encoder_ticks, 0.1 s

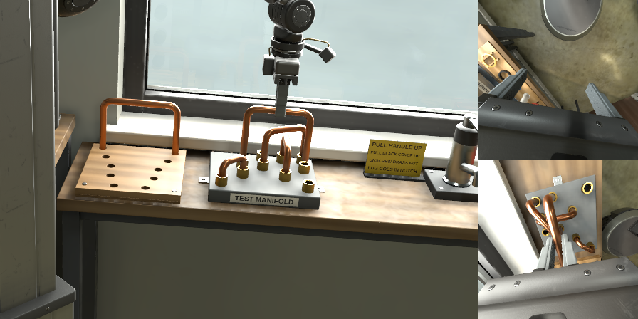R joints 30 112 -90 78 -35 28 28, 90 -814 905, 0 0 -100, -69 72 0, 14. L joints 135 -14 -112 121 -39 21 -134, 312 -50 1047, 0 0 -100, 0 100 0, 110. Torso joints 753. Camera -808 352 1445, 59 -69 -41, -73 -68 9
2393,3319,1023,2937,1649,2370,2364,14,3582,1889,770,3427,1600,2292,526,110,753

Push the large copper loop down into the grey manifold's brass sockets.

2395,3317,1017,2935,1652,2370,2364,0,3582,1889,770,3427,1600,2292,526,110,753
